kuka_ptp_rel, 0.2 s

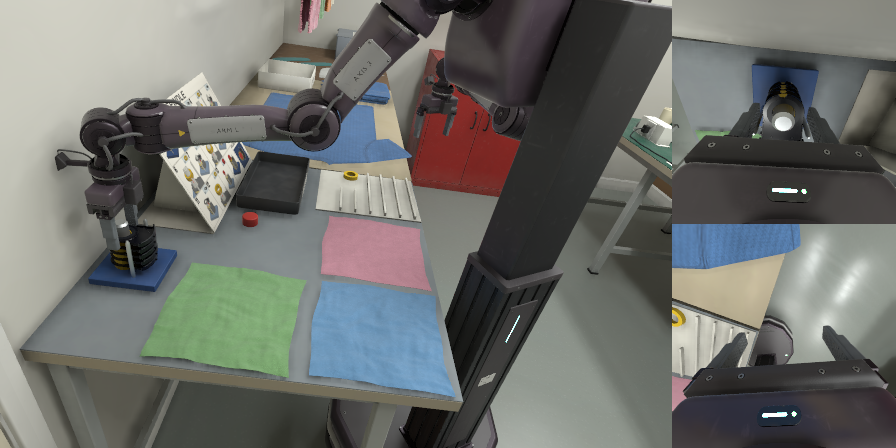R joints 14 -9 17 87 -57 -105 41, 494 -213 148, 0 0 -100, 0 -100 0, 110. L joints 11 27 69 57 17 -86 -26, 225 723 95, 0 0 -100, 89 -46 0, 68. Torso joints 900. Base. Camera -538 678 606, 73 -41 -55, -42 -90 12

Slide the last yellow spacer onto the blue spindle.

L: PTP_REL {A1 -0.27, A2 -0.03, A3 -0.28, A4 1.38, A5 0.22, A6 -1.32, A7 0.01}
